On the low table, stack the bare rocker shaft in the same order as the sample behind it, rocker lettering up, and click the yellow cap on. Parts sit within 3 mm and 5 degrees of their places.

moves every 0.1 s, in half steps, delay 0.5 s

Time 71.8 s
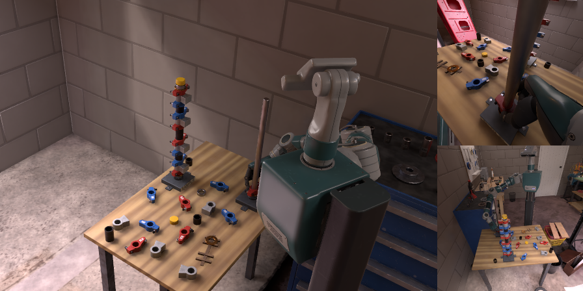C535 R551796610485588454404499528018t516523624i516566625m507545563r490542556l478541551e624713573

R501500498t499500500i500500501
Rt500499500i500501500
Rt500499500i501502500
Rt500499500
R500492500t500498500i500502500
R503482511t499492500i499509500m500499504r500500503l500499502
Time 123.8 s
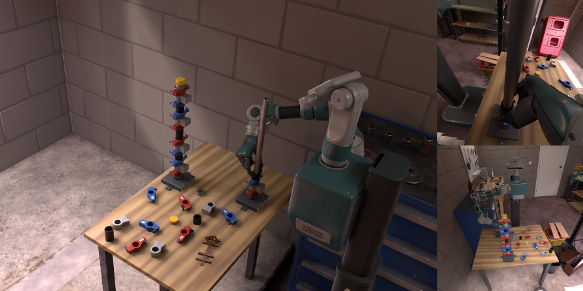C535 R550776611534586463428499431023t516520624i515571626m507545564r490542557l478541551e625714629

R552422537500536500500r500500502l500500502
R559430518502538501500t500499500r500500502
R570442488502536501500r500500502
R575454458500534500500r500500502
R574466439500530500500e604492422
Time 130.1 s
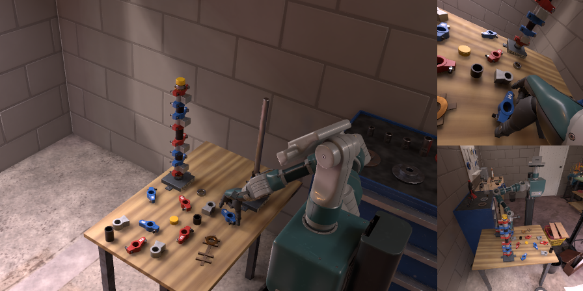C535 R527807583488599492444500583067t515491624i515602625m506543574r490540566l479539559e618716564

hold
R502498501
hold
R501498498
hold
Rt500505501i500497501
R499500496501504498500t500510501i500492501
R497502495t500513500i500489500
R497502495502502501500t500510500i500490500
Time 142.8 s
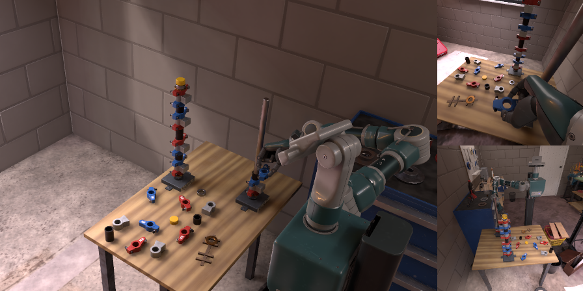C535 R557749587466587464426499567017t516524624i516568625m506545563r490542556l478542551e653687536

R516402548500516500500
R510402548500512500500
R505402549500510500500e470492533
R502404548502508501500e465490536
R499410541502508501500
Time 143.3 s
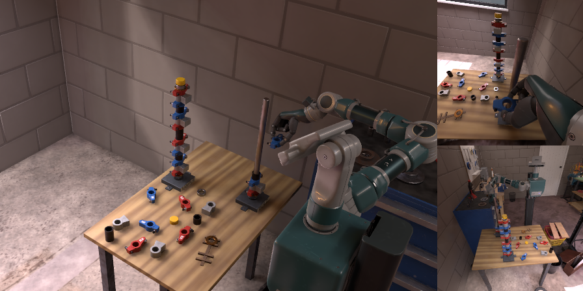C535 R565724599460587470441500581017t516524624i516568625m506545563r490542556l478542551e654682533

R494424531499508502500
R487448517500510500500
R482472504500510500500
R486484496502506501500
hold
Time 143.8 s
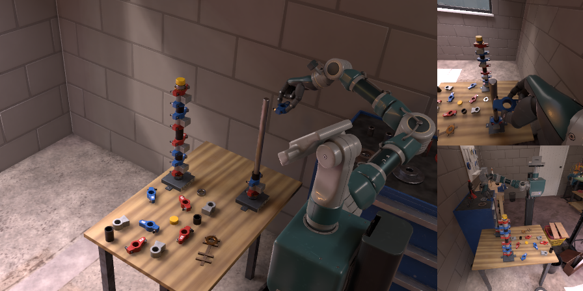C535 R567698613457587475449500586017t516524624i516568625m506545563r490542556l478542551e646679540

hold
hold
hold
hold
R499500496
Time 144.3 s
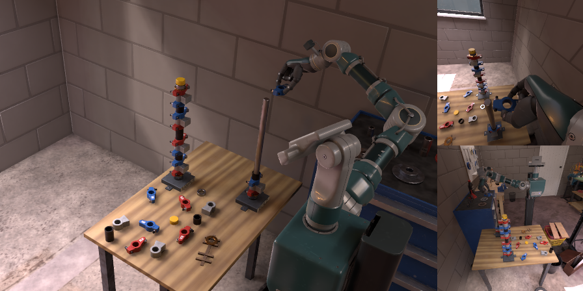C535 R564688617455587478455500590017t516524624i516568625m506545563r490542556l478542551e642675543

hold
hold
R501498496
hold
R498498493
R479498484
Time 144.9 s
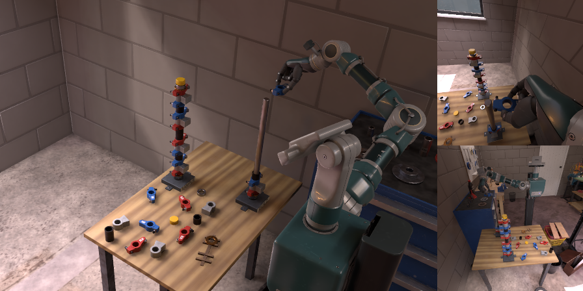C535 R564689617455587478455500590017t516524624i516568625m506545563r490542556l478542551e643675543

R459498475
R448502470501500498500
R451506472
R466506481
R483506487502500501500e498494499
R494506492
R499508496
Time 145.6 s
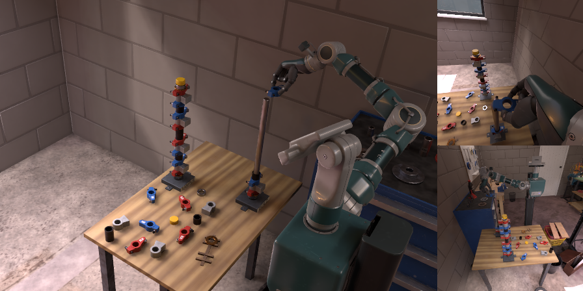C535 R555689612456587478455500590017t516524624i516568625m506545563r490542556l478542551e642674543

R501512498
R501518498
R501532496
R501552496500498500500
R501576496500496500500
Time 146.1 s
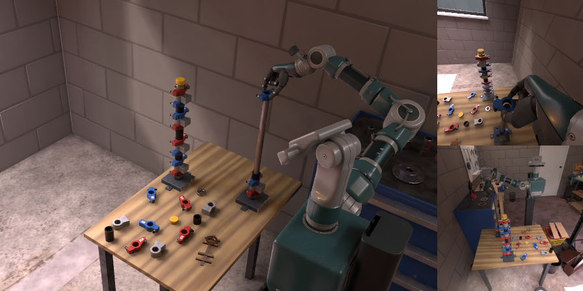C535 R552692611456587479456500590017t516524624i516568625m506545563r490542556l478542551e641672542

R499596498500494500500e509528505
R499604498500494500500
R501604498501492498500
R499602498500492500500
R499604498500492500500
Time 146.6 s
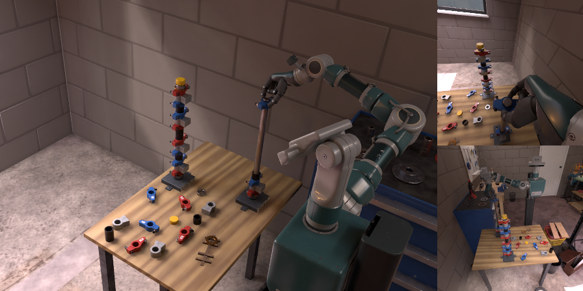C535 R552704611456587478454500589017t516525624i516568625m506545563r490542556l478542551e644677543

R501604498500494500500
R499604498502494501500
R499604498502492501500
R499604498501492498500
R499596498501494498500
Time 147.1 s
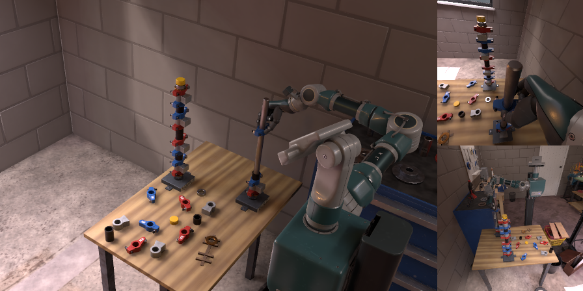C535 R552732611458587474448500585017t516525624i516568625m506545563r490542556l478542551e645684545

R499582498
R501560498500498500500
R501540498
R499524498
R499514496
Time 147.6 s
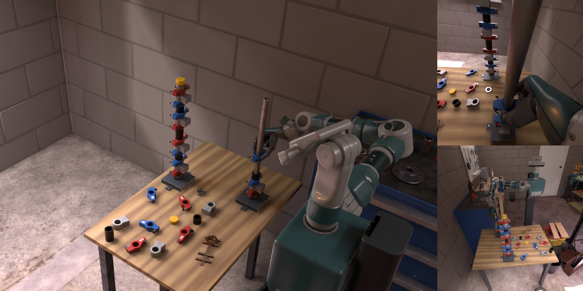C535 R552761611460587472442500582017t516524624i516568625m506545563r490542556l478542551e642693550

hold
hold
hold
Rt501511498i501489498
R501498496t500499500i500499500
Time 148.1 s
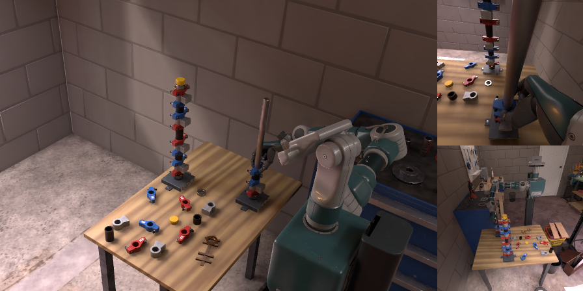C535 R552772611460587471441500581017t516524624i516568625m506545563r490542556l478542551e640697552

R502496494i500501500
Rt500499500i500501500
Rt500498500i500501500
R501496498t500497500i500502500
R507484504t500491500i500509500m500499504r500500503l500499501
R515466512502498501500t499487500i500515500m500498507r500499504l501497503
R518438519502494499500t500483500i500517500m500499509r500497505l501498505
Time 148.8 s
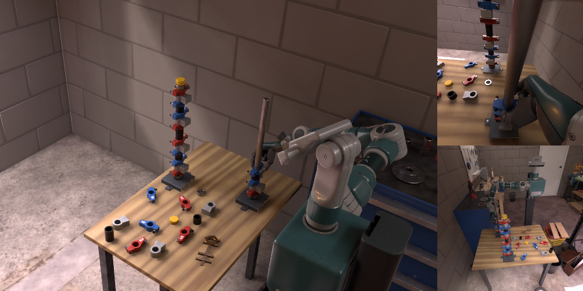C535 R552771610460587471441500581021t516522624i515571625m506545563r490542556l478542551e640697552

R514414526503492495500t500488500i500511500r500499505l500499503
R504402530506492493500m500501504r500500504l500500502
R494398529506492493500r500501503l500500502
R484398529506490493500m500500502r500500502
R478400529506488493500r500500502
R471408530506486493500l500500502
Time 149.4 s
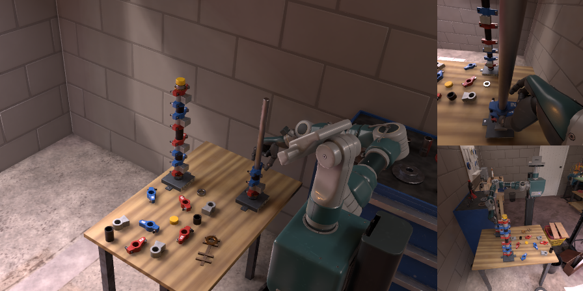C535 R555762614462588471439500579044t515507625i515588626m506543571r490540561l479539555e641695550

R466416526503482495500
R457422522501478498500
R446426515500474500500l501500501
R430432498499474502500
R418436480498474501500
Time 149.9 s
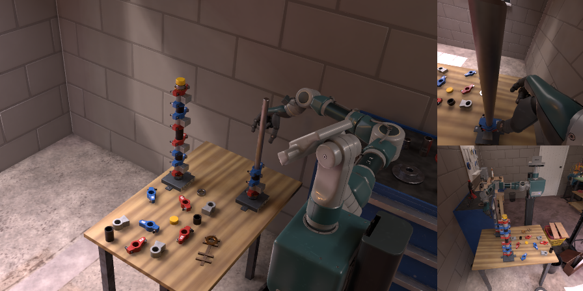C535 R551733624471592473431499572050t515503624i515591626m506543574r490541565l478539558e634702557

R414444465498478501500
R412452456495484503500
R416460449495488503500
R417464445495490503500
R417468440495492503500
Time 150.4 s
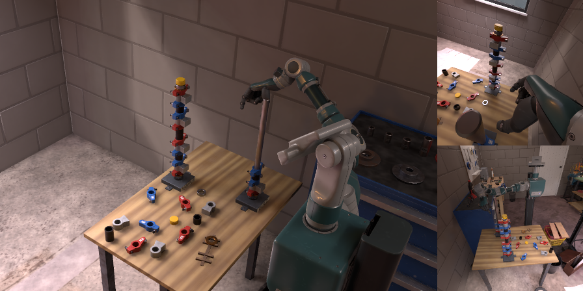C535 R538716627477592467418500557050t515503624i515591626m506543574r490541566l479539560e604710569

R417470440495492505500
R419472439495490505500e451490499
R423472440493490502500e447488496
R437478450495490503500e451488497
R454486463498488501500e458490493
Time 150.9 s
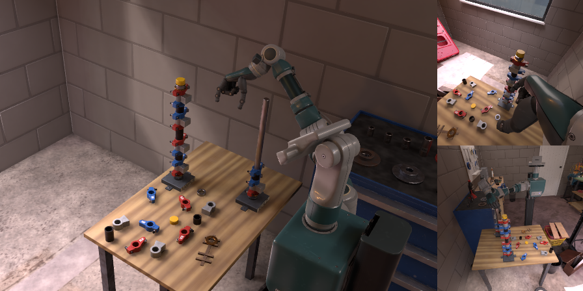C535 R512704613480589460411500545050t515503624i515591626m506543574r490541566l479539560e587707570

R477490479498492501500e476490496
hold
hold
hold
hold
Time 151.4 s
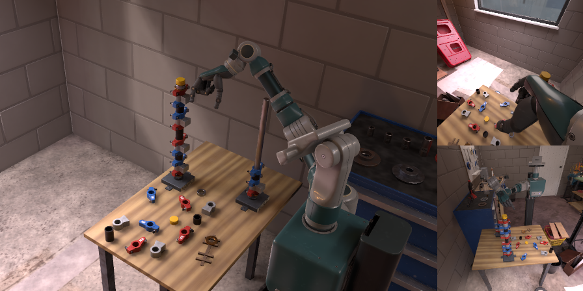C535 R495698601482587454407500537050t515503624i515591626m506543574r490541566l479539560e574704569

hold
B500499503
B501496510
B502490521
B503485532
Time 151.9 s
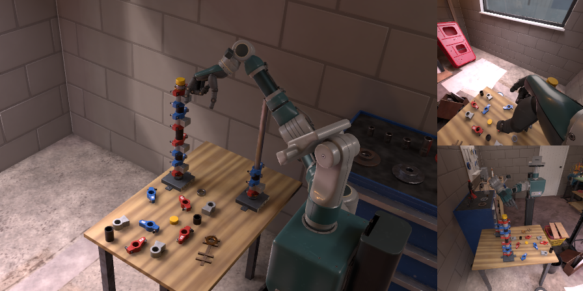C535 R493698599482586453406500535050t515503624i515591626m506543574r490541566l479539560e574704569

B504480543
B505477552
B506473561
B507470567
B508467573
B509466577
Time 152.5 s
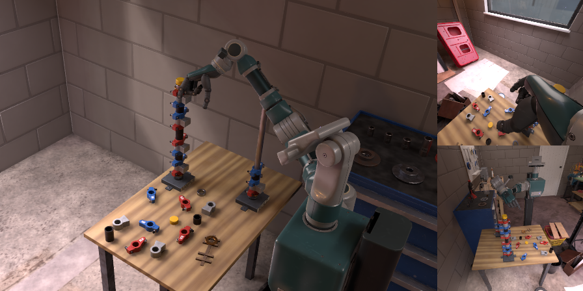C535 R484698597486586452404500528050t515503624i515591626m506543574r490541566l479539560e564704574

B509465579
B509464580
B509465580
B509466577
B508468573
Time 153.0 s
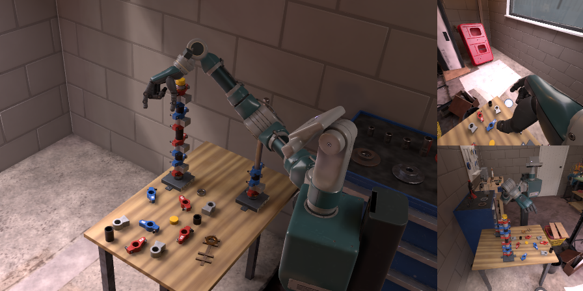C535 R454698586498586450400500504050t515503624i515591626m506543574r490541566l479539560e537704583

B507470568
B506473561
B505476552
B504480543
B503485534
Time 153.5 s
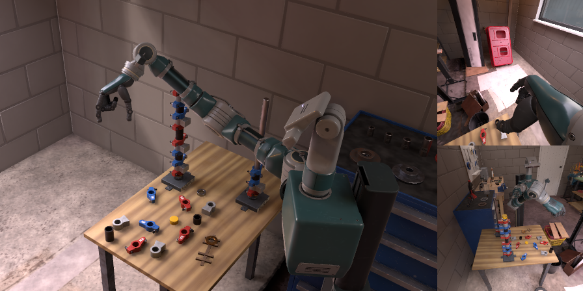C535 R423698562513586451403500475050t515503624i515591626m506543574r490541566l479539560e503704584

B502490523
B501495511
hold
hold
R508516502500498500500 B500500500
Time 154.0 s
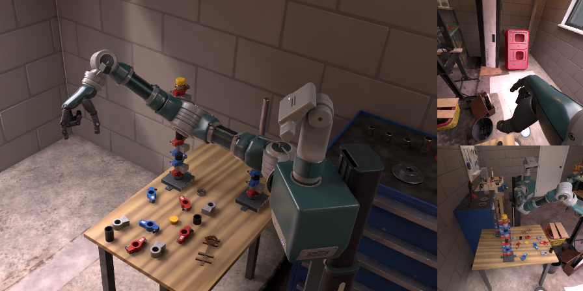C535 R406698542522586455410500456050t515503624i515591626m506543574r490541566l479539560e482704579

R508538508500494500500
R512564518500494500500
R517582521500496500500
R521592522500496500500
R521596522500494500500
